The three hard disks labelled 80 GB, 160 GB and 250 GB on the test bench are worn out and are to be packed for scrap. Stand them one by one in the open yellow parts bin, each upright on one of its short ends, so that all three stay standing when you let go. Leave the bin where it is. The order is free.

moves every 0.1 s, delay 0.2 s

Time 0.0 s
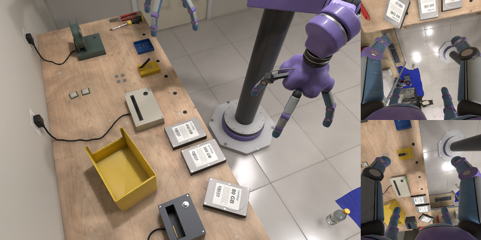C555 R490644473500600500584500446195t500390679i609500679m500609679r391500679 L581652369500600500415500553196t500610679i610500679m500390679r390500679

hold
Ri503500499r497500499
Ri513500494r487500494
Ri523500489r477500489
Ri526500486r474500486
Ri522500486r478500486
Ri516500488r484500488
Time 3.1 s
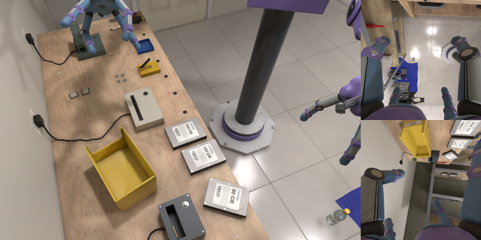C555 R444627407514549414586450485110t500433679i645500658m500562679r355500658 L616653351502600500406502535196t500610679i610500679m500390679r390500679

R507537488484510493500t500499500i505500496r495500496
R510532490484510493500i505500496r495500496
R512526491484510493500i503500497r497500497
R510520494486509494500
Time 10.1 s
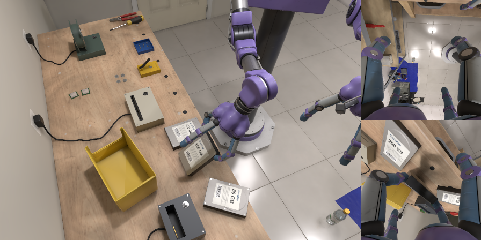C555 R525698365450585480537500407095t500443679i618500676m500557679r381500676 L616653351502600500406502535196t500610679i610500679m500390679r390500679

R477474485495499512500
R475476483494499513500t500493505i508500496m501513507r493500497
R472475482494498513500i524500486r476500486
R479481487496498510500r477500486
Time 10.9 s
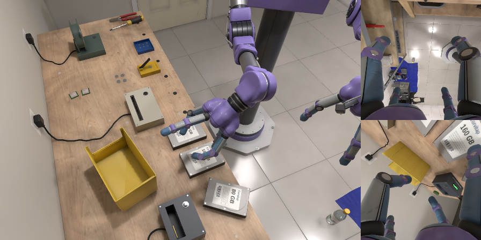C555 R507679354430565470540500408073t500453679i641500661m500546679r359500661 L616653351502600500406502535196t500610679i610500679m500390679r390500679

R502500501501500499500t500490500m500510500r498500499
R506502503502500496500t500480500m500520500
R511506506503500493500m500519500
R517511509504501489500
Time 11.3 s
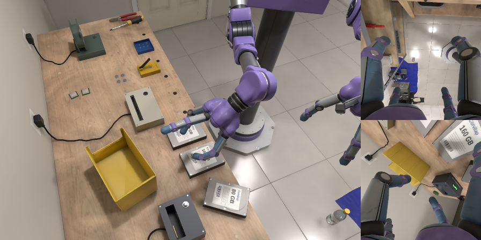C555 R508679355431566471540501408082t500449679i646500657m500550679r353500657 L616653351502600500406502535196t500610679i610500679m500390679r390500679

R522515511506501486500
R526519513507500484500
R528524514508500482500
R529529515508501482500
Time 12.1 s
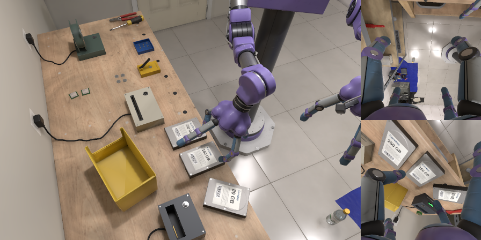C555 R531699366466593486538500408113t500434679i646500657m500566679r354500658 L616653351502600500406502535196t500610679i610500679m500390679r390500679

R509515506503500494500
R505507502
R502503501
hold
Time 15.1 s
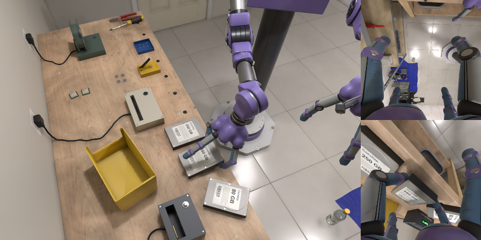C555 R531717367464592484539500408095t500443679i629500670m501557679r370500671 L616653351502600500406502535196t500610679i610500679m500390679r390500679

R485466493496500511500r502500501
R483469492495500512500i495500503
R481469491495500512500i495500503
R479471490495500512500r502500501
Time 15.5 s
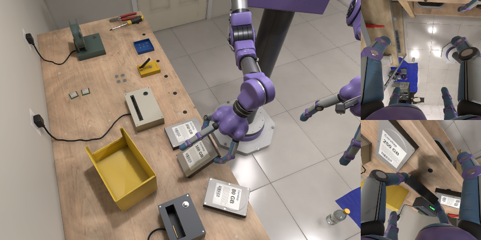C555 R525703365452585480539500408095t500443679i621500674m500557679r374500673 L616653351502600500406502535196t500610679i610500679m500390679r390500679

R477472488495499512500
R475474487494499512500
R473472485494499513500m497468490r503500501
R471470485494499513500
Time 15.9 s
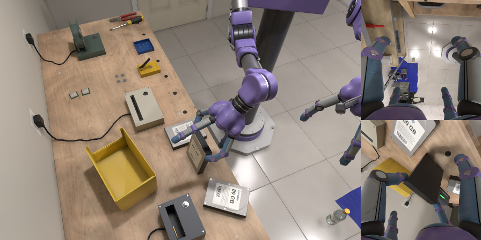C555 R514689360437573473540500408095t500443679i616500677m502557679r375500673 L616653351502600500406502535196t500610679i610500679m500390679r390500679

R470467485494498512500m497468490r503500501
R468464485494496511500r504500502
R468460486495494509500r505500502
R468459487496492507500
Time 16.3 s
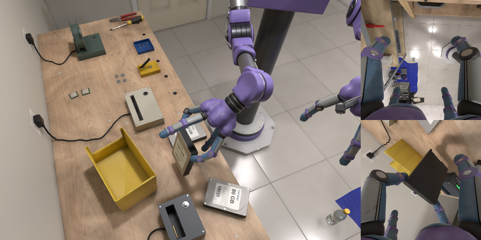C555 R501675353426558467541500409095t500443679i616500677m501557679r379500675 L616653351502600500406502535196t500610679i610500679m500390679r390500679

R464462490498491502500
R457469492501490498500
R451478493503491495500
R449487494504492493500
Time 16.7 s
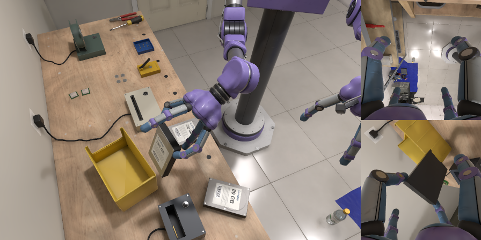C555 R486659348427553456552500414095t500443679i616500677m501557679r383500677 L616653351502600500406502535196t500610679i610500679m500390679r390500679

R451494496505493492500
R455497497505494493500
R464499498504495494500
R473500498503496495500
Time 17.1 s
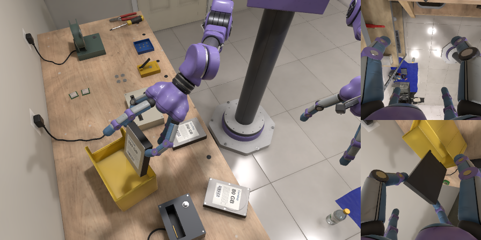C555 R465655345438563453561501420095t500443679i616500677m501557679r383500677 L616653351502600500406502535196t500610679i610500679m500390679r390500679

R483501499502497497500
R490500500
R496500500500499499500m496468490r501500501
hold
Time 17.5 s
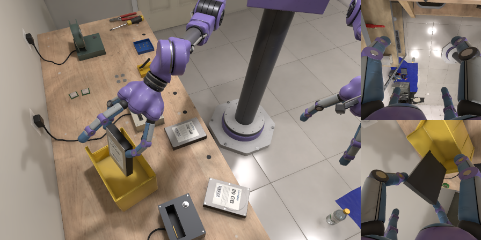C555 R455656345444568453565501424095t500443679i616500677m501557679r383500677 L616653351502600500406502535196t500610679i610500679m500390679r390500679

hold
R500499500
hold
Rm499468490
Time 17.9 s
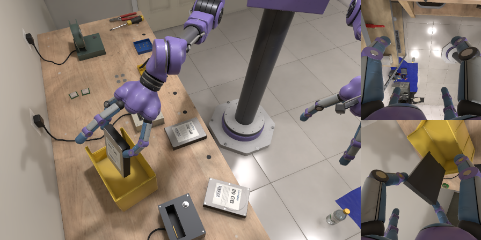C555 R454656344445569453565500424095t500443679i616500677m499557679r384500677 L616653351502600500406502535196t500610679i610500679m500390679r390500679

R501500501
R502506502500501500500
R504514504500502500500
R506522506499502501500
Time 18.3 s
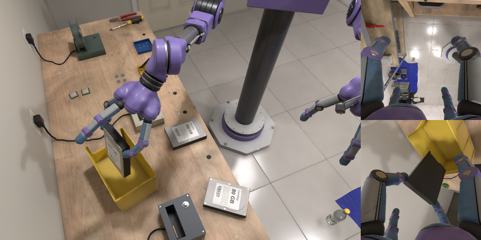C555 R454656345445569453565500424095t500443679i616500677m500557679r384500677 L616653351502600500406502535196t500610679i610500679m500390679r390500679

R507528507499502501500
R506535506500502501500
R505538505
R505539504500501500500
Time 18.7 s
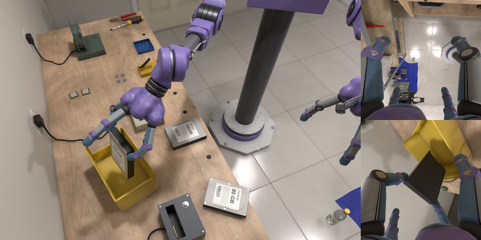C555 R456665347443568454563500422095t500443679i616500677m500557679r384500677 L616653351502600500406502535196t500610679i610500679m500390679r390500679

R503535503499501500500
R502528502
R501523501
R501517501
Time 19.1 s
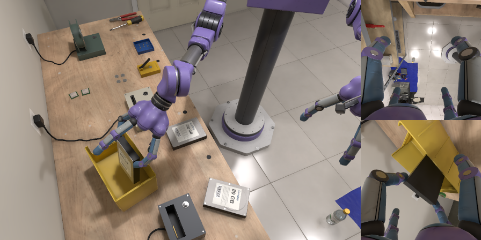C555 R458682348442568455561500421095t500443679i616500677m500557679r384500677 L616653351502600500406502535196t500610679i610500679m500390679r390500679

R501513501
R501510501
R500508500
hold
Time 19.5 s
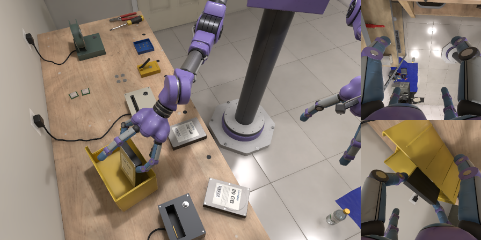C555 R458691349442568455561500421095t500443679i616500677m500557679r384500677 L616653351502600500406502535196t500610679i610500679m500390679r390500679

hold
hold
R498502499
R496502497
R494502495
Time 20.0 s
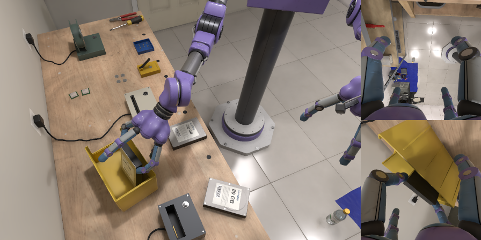C555 R458692349442567455561500421095t500443678i616500677m499557679r384500677 L616653351502600500406502535196t500610679i610500679m500390679r390500679

R493502494
R492502494
R493502494
R495502496t500522494m500468490
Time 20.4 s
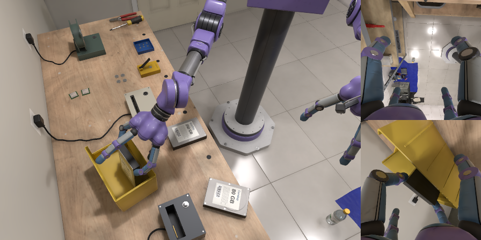C555 R455692347442568455561500421095t500443678i616500677m499557679r384500677 L616653351502600500406502535196t500610679i610500679m500390679r390500679

R496502497
hold
hold
hold
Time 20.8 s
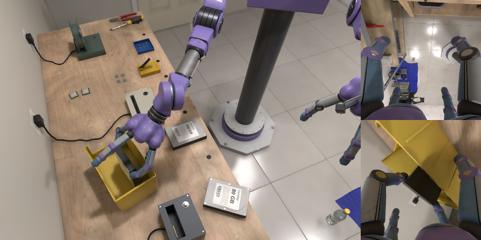C555 R453692345442568455561500421095t500443679i616500677m499557679r384500677 L616653351502600500406502535196t500610679i610500679m500390679r390500679

R499502499t500511497m500483496
R499501499t500499500m500499500
Rt500498500m500502500
Rt500496500m500504500
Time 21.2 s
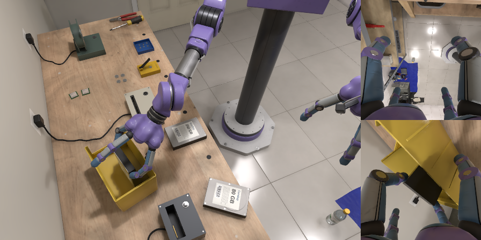C555 R453692345442568455561500421097t500442678i616500677m499558679r384500677 L616653351502600500406502535196t500610679i610500679m500390679r390500679

Rt500491500i509500496m500510500r491500496
Rt500490500i517500491m501510500r483500491
Rt500494500i519500489m501507500r479500487
R500498500t500499500i515500490m501502500r482500488
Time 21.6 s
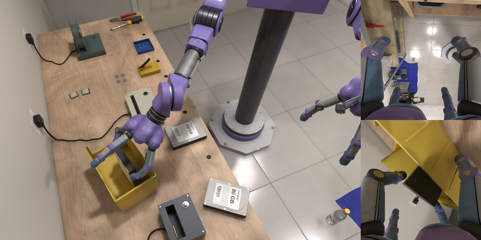C555 R453693345442568455561500421109t500435679i620500676m499564679r380500676 L616653351502600500406502535196t500610679i610500679m500390679r390500679

R500492500i513500491r486500489
R500484500500500499500i511500491r490500492
R500474500501499498500
R500467500501498496500i505500496r497500497
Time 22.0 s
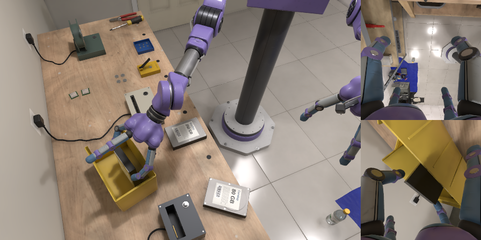C555 R453690345442568454561499421117t500432679i639500663m500568679r359500662 L616653351502600500406502535196t500610679i610500679m500390679r390500679

R502463502502498494500r499500499
R507465505502497492500i501500499
R518477512504496488500r496500496
R527492517506496485500r496500497
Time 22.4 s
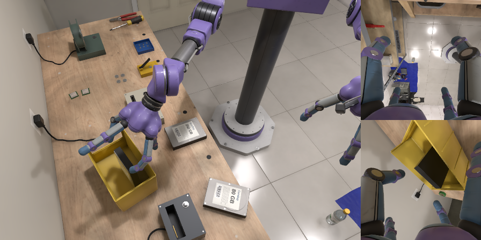C555 R454676345448572454563497423116t500432679i646500658m500568679r357500660 L616653351502600500406502535196t500610679i610500679m500390679r390500679

R534504520507496484500i503500497
R539513523507497484500r498500498
R540518525507498484500
R539521526506500484500
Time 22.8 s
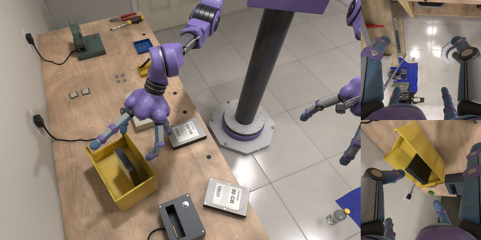C555 R469675354469585458566487426116t500432679i643500660m500568679r354500657 L616653351502600500406502535196t500610679i610500679m500390679r390500679

R538523528505502486500
R537525529505505488500
R535527530504509489500
R534528531502512491500
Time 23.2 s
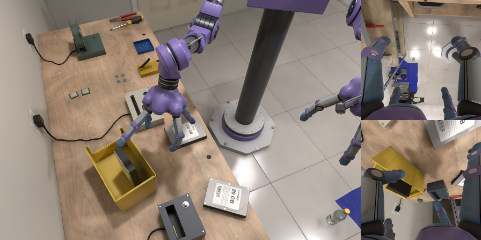C555 R486684366485592464561480423116t500432679i644500660m500568679r354500657 L616653351502600500406502535196t500610679i610500679m500390679r390500679

R533529532502513493500
R533528533502514495500
R532527534503512497500
R532526534504508499500
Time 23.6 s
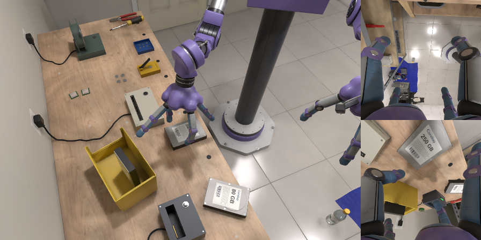C555 R500695380487594467543475413116t500432679i644500660m500568679r354500657 L616653351502600500406502535196t500610679i610500679m500390679r390500679

R530523531505505501500
R527519528506502503500
R521514521507500503500
R514510514506499502500
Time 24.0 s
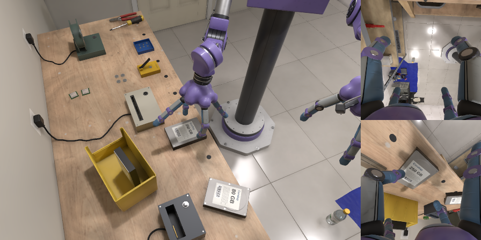C555 R512703392484595472536479409116t500432679i644500660m500568679r354500657 L616653351502600500406502535196t500610679i610500679m500390679r390500679

R507506507
R503503504
R501501501501500500500
hold
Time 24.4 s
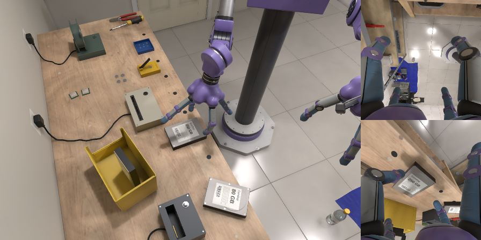C555 R517707397481596477537485408116t500432679i644500660m500568679r354500657 L616653351502600500406502535196t500610679i610500679m500390679r390500679

hold
hold
R501504500502500503500
R501509499503500505500
R502514499505500507500
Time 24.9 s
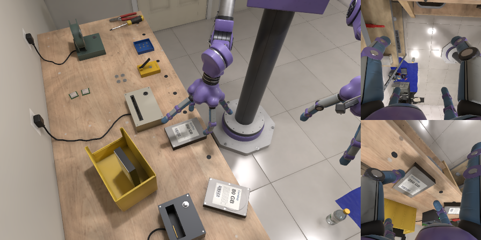C555 R517707397481596478537487408116t500432679i644500660m500568679r354500657 L616653351502600500406502535196t500610679i610500679m500390679r390500679

R502519499506501509500t500506500i502500498m500494500
R502523499504501507500t500512500m500488500
R501525500502500504500t500512500m500488500
R500522501501500502500t500512500i503500497m500488500
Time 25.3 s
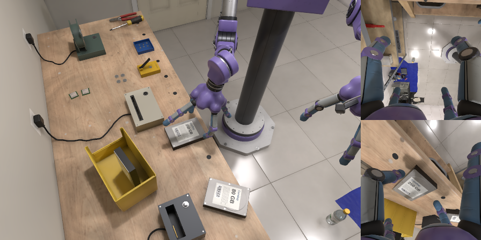C555 R517714397471595486538498407111t500435679i643500660m500566679r354500657 L616653351502600500406502535196t500610679i610500679m500390679r390500679

R501517500t500503500m500497500
R501511500t500507499i502500498m501491498r503500503
Rt500508498i499500500m501489497r506500505
Rt500510498i498500501m501486497r507500506
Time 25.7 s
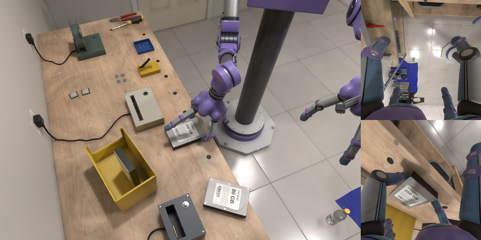C555 R517721397468594487537500407098t500442680i642500661m499559680r354500657 L616653351502600500406502535196t500610679i610500679m500390679r390500679

Rt500511498i499500501m501485497
Rt500512497i501500500m501484496r506500505
Ri501500499m501483496r506500504
Rt500513497m501482496r505500504
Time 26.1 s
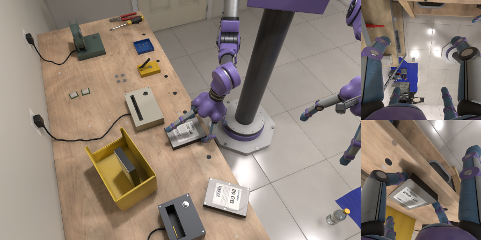C555 R517722397468594487537500407096t500442679i636500666m499558679r360500663 L616653351502600500406502535196t500610679i610500679m500390679r390500679

Rt500514496i496500503m501481495r503500502
Rt500515496i495500504m501479495r505500503
Ri494500504m501478494r503500502
Rt500516496i497500502m501477494r504500503
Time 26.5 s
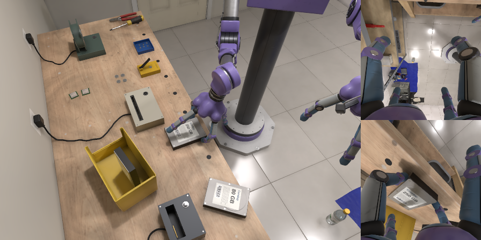C555 R517722397468594487537500407096t500443679i636500666m499558679r366500667 L616653351502600500406502535196t500610679i610500679m500390679r390500679

Rt500517496i499500500m501476494r505500503
Rt500518495i497500502m501474493r504500502
hold
Rt500520495i494500504m501472492r504500502
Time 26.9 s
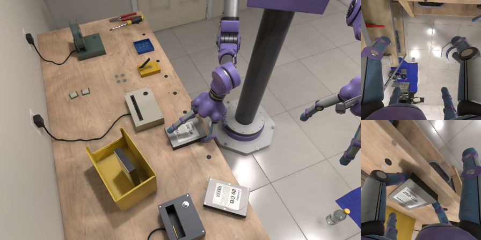C555 R517722397468594487537500407096t500443679i631500669m499558679r372500671 L616653351502600500406502535196t500610679i610500679m500390679r390500679

Rt500520494m502471491r506500503
Rt500521494m502470491r507500503
R499495500500500501500t500522493i497500501m502469490r506500503
R498487501499500502500t500523493i497500501m501467490r504500502
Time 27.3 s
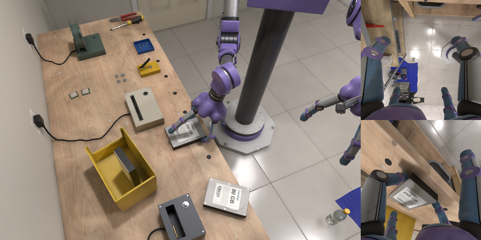C555 R517722397468594487537500407095t500443679i626500672m499558679r377500673 L616653351502600500406502535196t500610679i610500679m500390679r390500679

R495477501498500504500i497500502r503500502
R492471501497500507500i495500503r503500501
R489466498497500509500
R487466495496500510500i498500501m498467490r502500501
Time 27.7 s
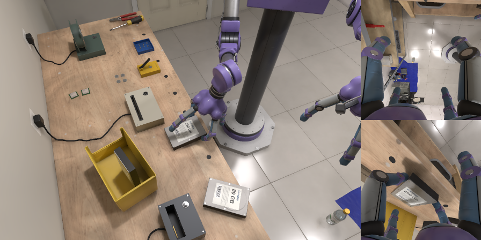C555 R516718397466593486537500407095t500443679i623500674m502558679r382500676 L616653351502600500406502535196t500610679i610500679m500390679r390500679

R484467492495500512500
R483469491495500513500
R483471490495500513500
R483473489495500513500i499500500m498467490
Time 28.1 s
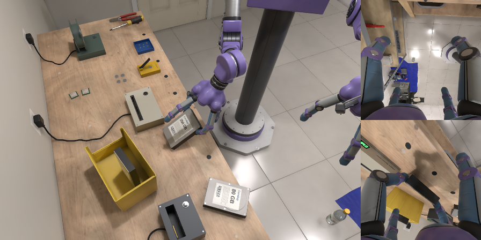C555 R509702395451585480538500407095t500443679i620500676m501558679r384500677 L616653351502600500406502535196t500610679i610500679m500390679r390500679

R482475488495500513500
R482476487494500513500
R480476486494499514500i498500501m497467490
R479475485493499514500
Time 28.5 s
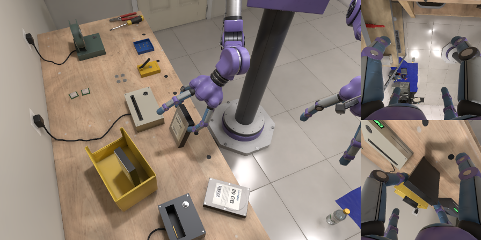C555 R502692390439575475538500407095t500443679i619500676m502558679r385500677 L616653351502600500406502535196t500610679i610500679m500390679r390500679

R476473482493499515500
R474470480493498516500
R472467477492497516500
R471466474492496515500
